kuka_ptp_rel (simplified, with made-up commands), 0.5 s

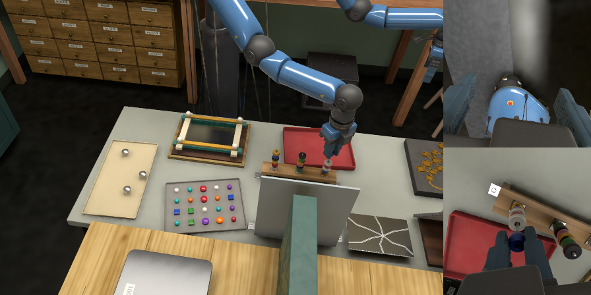R joints -14 43 53 -1 -96 20, 664 -80 163, 0 0 -100, -10 -99 0, 20. L joints 35 36 66 1 -102 0, 546 527 170, 0 0 -100, 57 -82 0, 94. Torso joints 826. Base. Camera 1187 -816 1078, -58 36 -73, 53 85 0

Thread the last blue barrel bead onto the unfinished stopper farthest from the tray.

R: PTP_REL {A1 0.07, A2 0.23, A3 -3.74, A4 0.01, A5 3.52, A6 -0.03}
R: GRIP(10.7)
L: PTP_REL {A1 -0.01, A2 -0.04, A3 0.11, A4 -0.01, A5 -0.05, A6 0.01}
